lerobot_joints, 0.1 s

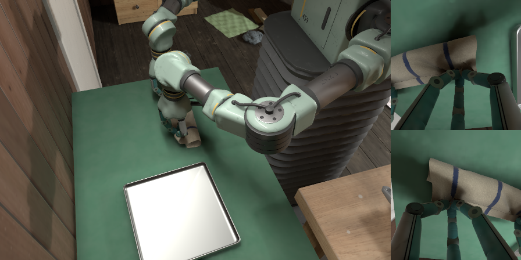R joints 78 18 -85 83 -134 106 131, 541 -54 42, 0 5 -100, 17 99 5, 10, tips 0 -22 143, 5 -7 146, -5 -7 146. L joints 79 26 -86 90 -132 103 136, 535 103 43, 1 -5 -100, -27 96 -5, 9, tips 0 21 143, 6 6 147, -4 7 146. Torso joints 375. Base. Camera 613 714 753, -14 -63 -76, -98 22 0
{"right_j1.pos": 78.0, "right_j2.pos": 18.4, "right_j3.pos": -84.9, "right_j4.pos": 83.5, "right_j5.pos": -134.2, "right_j6.pos": 105.8, "right_j7.pos": 130.6, "right_grip.pos": 7, "right_thumb_x.pos": 0.0, "right_thumb_y.pos": -21.9, "right_thumb_z.pos": 142.7, "right_index_x.pos": 4.8, "right_index_y.pos": -7.1, "right_index_z.pos": 145.8, "right_middle_x.pos": -4.8, "right_middle_y.pos": -6.9, "right_middle_z.pos": 145.6, "left_j1.pos": 78.8, "left_j2.pos": 26.0, "left_j3.pos": -86.4, "left_j4.pos": 89.5, "left_j5.pos": -132.0, "left_j6.pos": 103.4, "left_j7.pos": 136.5, "left_grip.pos": 7, "left_thumb_x.pos": 0.0, "left_thumb_y.pos": 21.4, "left_thumb_z.pos": 142.9, "left_index_x.pos": 5.8, "left_index_y.pos": 6.4, "left_index_z.pos": 146.6, "left_middle_x.pos": -3.8, "left_middle_y.pos": 6.9, "left_middle_z.pos": 145.9, "t1.pos": 374.6, "forward.pos": 0.0, "left.pos": 0.0, "turn_left.pos": 0.0}

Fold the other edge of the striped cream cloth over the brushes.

{"right_j1.pos": 77.1, "right_j2.pos": 18.1, "right_j3.pos": -85.0, "right_j4.pos": 82.4, "right_j5.pos": -134.5, "right_j6.pos": 104.8, "right_j7.pos": 130.3, "right_grip.pos": 22, "right_thumb_x.pos": 0.0, "right_thumb_y.pos": -12.2, "right_thumb_z.pos": 138.6, "right_index_x.pos": -24.8, "right_index_y.pos": -14.4, "right_index_z.pos": 123.8, "right_middle_x.pos": 25.8, "right_middle_y.pos": -14.3, "right_middle_z.pos": 123.2, "left_j1.pos": 78.0, "left_j2.pos": 25.6, "left_j3.pos": -86.6, "left_j4.pos": 88.0, "left_j5.pos": -132.2, "left_j6.pos": 102.4, "left_j7.pos": 135.9, "left_grip.pos": 22, "left_thumb_x.pos": 0.0, "left_thumb_y.pos": 12.0, "left_thumb_z.pos": 138.7, "left_index_x.pos": -26.0, "left_index_y.pos": 15.2, "left_index_z.pos": 123.0, "left_middle_x.pos": 25.4, "left_middle_y.pos": 14.9, "left_middle_z.pos": 123.4, "t1.pos": 374.6, "forward.pos": 0.1, "left.pos": 0.1, "turn_left.pos": 0.0}
